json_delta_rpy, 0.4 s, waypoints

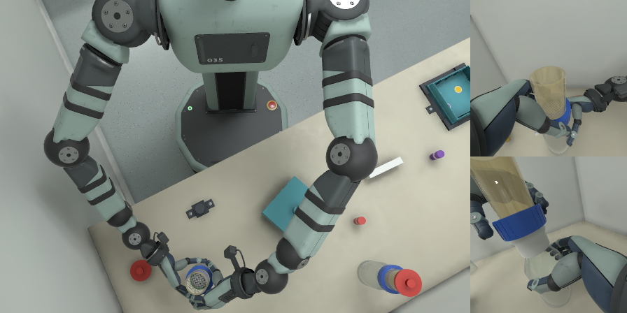R 603 -98 861, 7 94 -35, 100 -8 -1, 63, tips 13 2 104, 18 77 106, 3 78 105, -11 77 102. L 602 -96 956, -36 -54 -76, -83 56 -1, 70, tips 13 2 105, 18 -80 106, 3 -81 106, -11 -78 103. Base. Camera 512 -16 1906, -21 1 -98, 4 100 1

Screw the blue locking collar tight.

{"right": {"position": {"x": -1.5, "y": 1.4, "z": 1.4}, "rotation": {"roll": 0.0, "pitch": 0.0, "yaw": -34.3}, "grip": 0.60, "thumb": {"thumb_x": 1.2, "thumb_y": 26.5, "thumb_z": -2.1}, "index": {"index_x": -0.9, "index_y": -14.5, "index_z": 0.0}, "middle": {"middle_x": 0.1, "middle_y": -7.9, "middle_z": -0.1}, "ring": {"ring_x": 0.2, "ring_y": -4.1, "ring_z": 0.2}}, "left": {"position": {"x": -2.3, "y": 0.6, "z": 0.0}, "rotation": {"roll": 0.0, "pitch": 0.7, "yaw": 34.4}, "grip": 0.94, "thumb": {"thumb_x": 0.1, "thumb_y": 2.7, "thumb_z": -0.1}, "index": {"index_x": -0.1, "index_y": -2.3, "index_z": -0.1}, "middle": {"middle_x": 0.1, "middle_y": -2.2, "middle_z": -0.1}, "ring": {"ring_x": 0.0, "ring_y": -6.5, "ring_z": -0.1}}, "base": {"forward": 0.1, "left": 0.1, "turn_left": 0.0}}
